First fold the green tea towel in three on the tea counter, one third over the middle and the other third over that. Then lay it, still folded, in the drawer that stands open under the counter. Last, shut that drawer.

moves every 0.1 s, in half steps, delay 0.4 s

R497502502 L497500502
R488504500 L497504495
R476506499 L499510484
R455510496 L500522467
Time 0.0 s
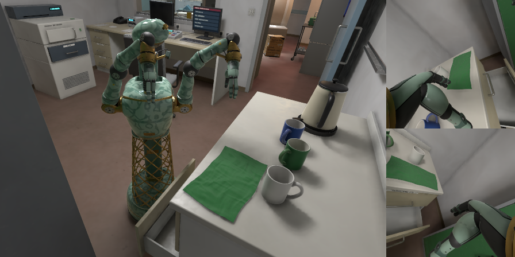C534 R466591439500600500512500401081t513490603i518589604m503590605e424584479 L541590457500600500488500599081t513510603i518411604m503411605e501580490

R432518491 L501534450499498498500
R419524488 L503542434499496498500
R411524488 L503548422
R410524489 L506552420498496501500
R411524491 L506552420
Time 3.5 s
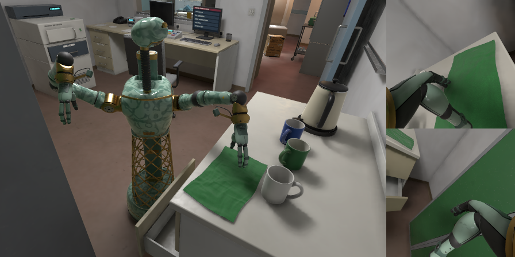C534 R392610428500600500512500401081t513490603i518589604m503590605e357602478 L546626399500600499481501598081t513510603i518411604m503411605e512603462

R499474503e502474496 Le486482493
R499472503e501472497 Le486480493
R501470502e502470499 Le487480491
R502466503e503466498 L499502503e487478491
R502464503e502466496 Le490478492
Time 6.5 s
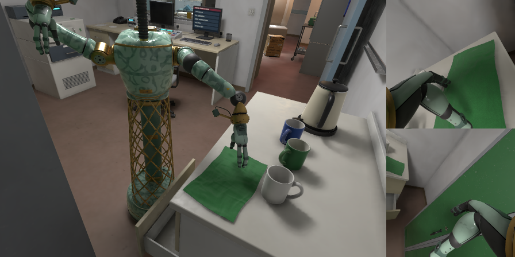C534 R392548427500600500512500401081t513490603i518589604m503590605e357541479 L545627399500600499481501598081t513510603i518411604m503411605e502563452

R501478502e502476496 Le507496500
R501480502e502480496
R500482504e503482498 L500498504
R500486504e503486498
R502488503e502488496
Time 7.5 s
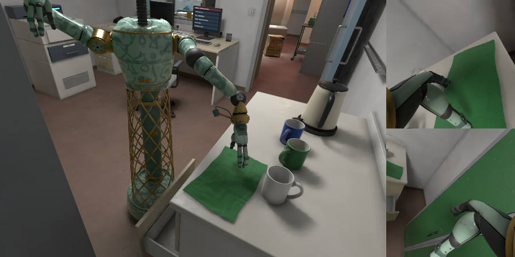C534 R392536427500600500512500401081t513490603i518589604m503590605e357528479 L546626399500600499481501598081t513510603i518411604m503411605e505558451

L499508506
L499520506
L500526504
L500530504
L500530504
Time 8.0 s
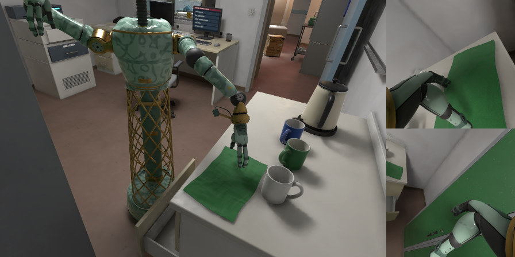C534 R391536427500600500512500401081t513490603i518589604m503590605e357528479 L546627399500600499481501598081t513510603i518411604m503411605e505558451

L500530504
L500528507
L500522507
L499512506
L499506506
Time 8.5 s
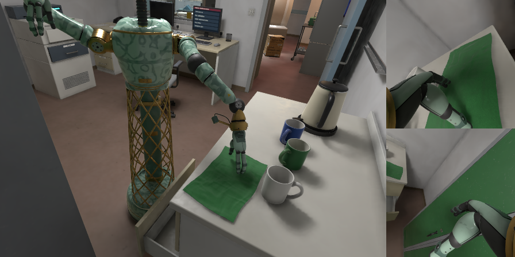C534 R391536427500600500512500401081t513490603i518589604m503590605e357528479 L546635399500600499481501598081t513510603i518411604m503411605e507564452

hold
R504500500
L500504504
L502504515500498500500
L505504530
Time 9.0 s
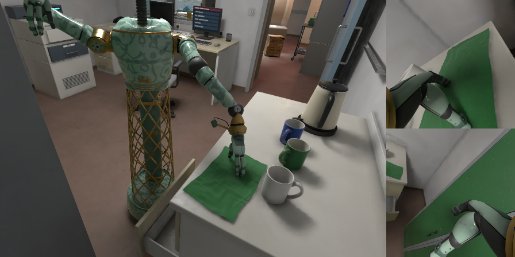C534 R391536428500600500512500401081t513490603i518589604m503590605e357528478 L546638399501600499481502598081t512510603i518411604m503410605e508566452

L506504546501498502500m500501501
L509504558
L512504563500496500500m500502501
L511504562m500503501
L510504560501496502500
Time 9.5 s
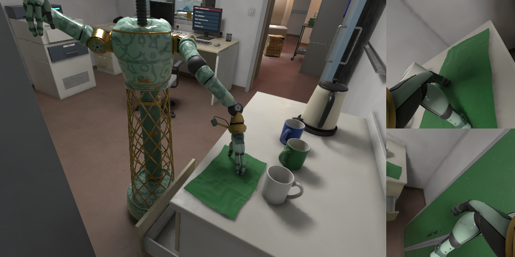C534 R391536427500600500512500401081t513490603i518589604m503590605e357528478 L546638404500600498479502598081t513510603i518411604m504409605e507564452

L510504560501496502500m500503500
L510504560t500501500
L510504560502496499500e500506500
L511504562
L511504562501496502500
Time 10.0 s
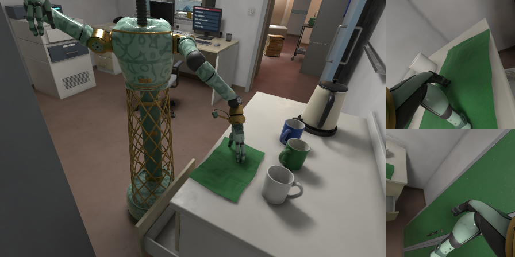C534 R391536427500600500512500401081t513490603i518589604m503590605e357528478 L549638418500600498476502597081t513510603i518411604m504409605e506560451

L510504560501496502500
L509504558500496500500
L508504550
L508504538501498502500
L505504523t500499500
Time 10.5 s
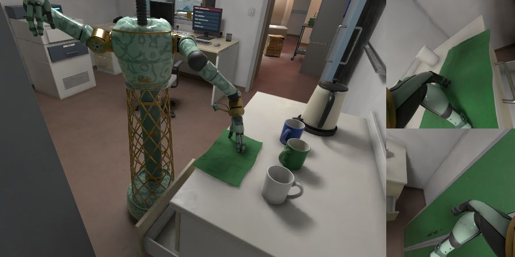C534 R391536427500600500512500401081t513490603i518589604m503590605e357528478 L551638434501600498473502596081t513511603i518411604m504410605e507560452

hold
Lm499502501
hold
L502502503
L502490503
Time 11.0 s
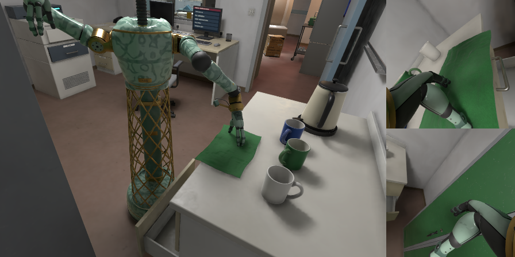C534 R391536427500600500512500401081t513490603i518589604m503590605e357528478 L553638443500600498471502596081t513511603i518411604m504410605e511561453

L500476504500498500500t500498500i500501500m499504500
L498462511495494496500t500499501m500501500
L493458519490490492500t500497502i500502501m501502500e481478496
L487474525485484488500t500498501m501501500e478496495
L483492530481480486500t500497501i500504501m500503500
L484500534480480484500t500494502i500508502m500502500
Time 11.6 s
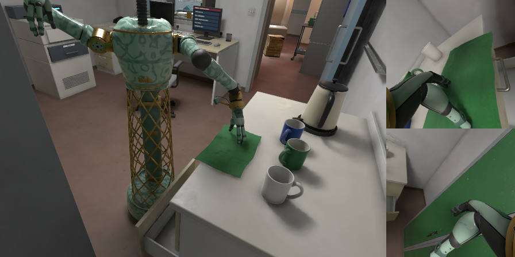C534 R392536427500600500512500401081t513490603i518589604m503590605e357528478 L553633443502600497469504595081t513509603i518412604m503413606e509557452

L487504535480478484500t500496500i500503500m500502500
L487504532480478484500t500494501i500502501
L487502532480480484500t500486501i500508501m500505500
L486502533480480484500t499500500i500502500m500499500
L486502533479478485500t500495500i500503500m500502500
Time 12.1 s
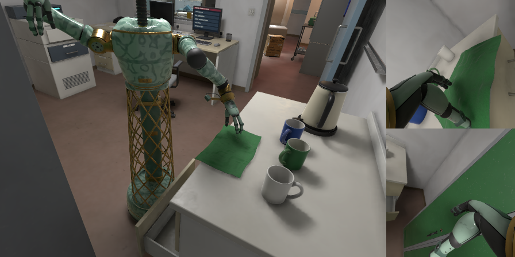C534 R391536427500600500512500401081t513490603i518589604m503590605e357528478 L549630451518597481454525586073t513503605i518419606m503416606e506559451

L488502534479478485500t500505498i500496498m500503499
L488504534480478484500t500502499i500500499m500504500
L487504532480478484500t500501499m500505500e491542508
L486504530480478484500t500497499i500504499m500505500e475546509
L484502531480478484500t500497500i500504500m500505500e477544512
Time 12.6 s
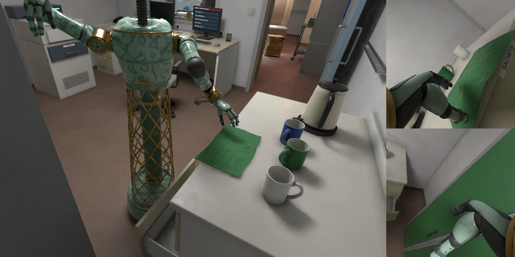C534 R391536427500600500512500401081t513490603i518589604m503590605e357528478 L546630458535589470445546570064t513496606i518422607m503418606e506567452

L487502532479478482500t500496500i500505500m500505500e479540511
L489506531479480482500t500495500m500501500e475540513
L489514528479482482500t500487499i500508500m500503499e470542517
L494534520483486480500t500498500i500502500m500501500e464550525
L500552512484492479500t500488499i500509499m500507499e462556534
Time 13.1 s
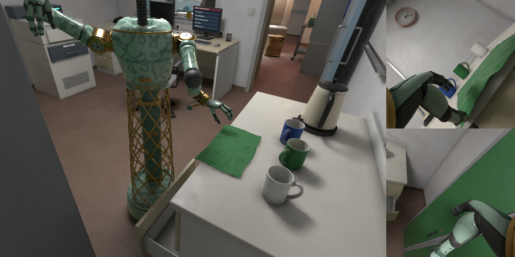C534 R391536427500600500512500401081t513490603i518589604m503590605e357528478 L542630467558573463442568544057t513495605i518426605m504426605e503581456

L503550505488496484500t500504500i500499500m500502500e468548535
L503538501494498490500e474532526
L503520501
hold
hold
